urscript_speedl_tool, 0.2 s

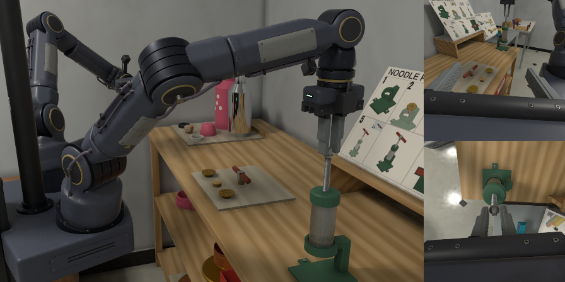R 228 250 764, 0 100 0, 90 0 44, 18. L -227 261 1417, 66 13 -74, -75 5 -66, 110. Base. Camera 546, 0 30 96, 100 0 0

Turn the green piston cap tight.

speedl(in_tool([0.000, 0.000, 0.000, 0.00, 0.00, 0.00]), a=5) # right
rq_move(254) # right
speedl(in_tool([0.000, 0.000, 0.000, 0.00, 0.00, 0.00]), a=5) # left
rq_move(0) # left
set_base([0.000, 0.000, 0.00])
